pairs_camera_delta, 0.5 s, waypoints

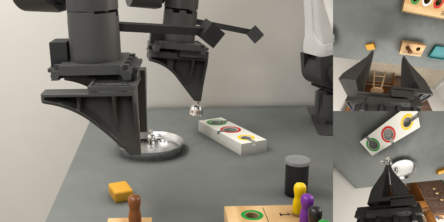R 55 -30 936, -9 97 23, 11 24 -96, 5. L -33 26 624, 3 96 29, -5 29 -96, 75. Camera 308, -1 -96 -27

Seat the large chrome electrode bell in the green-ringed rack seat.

R: position x=+35 y=-4 z=+29 rotation rx=-5.0 ry=+31.9 rz=+9.8 grip=-5 | L: position x=+0 y=+0 z=+0 rotation rx=+0.0 ry=+0.0 rz=+0.1
